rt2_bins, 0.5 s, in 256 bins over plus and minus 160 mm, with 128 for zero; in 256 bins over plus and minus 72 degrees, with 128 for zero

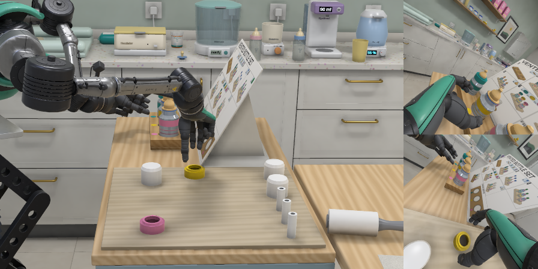R 378 -433 76, 0 0 -100, 79 61 0, 79, tips 15 0 124, 24 94 125, 6 94 125, -10 40 66, -22 39 59. L 461 -84 88, 80 -48 -36, -52 -86 -1, 66, tips 15 -6 125, 24 -87 125, 7 -87 125, -10 -40 66, -21 -39 59. Base. Camera -543 -1703 642, 57 76 -32, 80 -59 2

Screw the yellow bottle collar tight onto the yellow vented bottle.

0 130 124 115 128 128 130 45 128 128 128 128 128 128 128 128 128 128 128 128 128 128 128 128 128 128 128 128 128 79 128 128 128 128 128 128 128 128 128 128 128 128 128 128 128 128 128 128
